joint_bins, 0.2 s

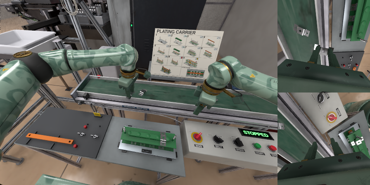R joints 84 46 -78 106 -136 115 132, 470 -215 974, -1 1 -100, -93 37 1, 45. L joints 95 28 -92 91 121 -105 -10, 512 118 981, 1 0 -100, -96 28 -1, 29. Torso joints 335. Base. Head 9 46. Camera 147 13 1373, 69 11 -72, 16 -99 0

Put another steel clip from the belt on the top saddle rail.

128 131 129 94 130 121 116 104 136 133 116 172 125 140 179 0 128 128 128 128 128 128
